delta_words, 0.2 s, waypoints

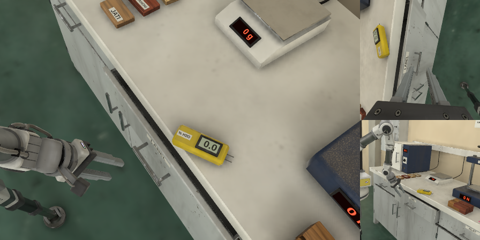R -112 758 269, 53 83 17, -64 52 -56, 34. Camera 1632, 5 88 46, 100 -5 0

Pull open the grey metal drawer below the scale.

R down 17 away 4 tipaway 7 ccw 3 tipleft 2
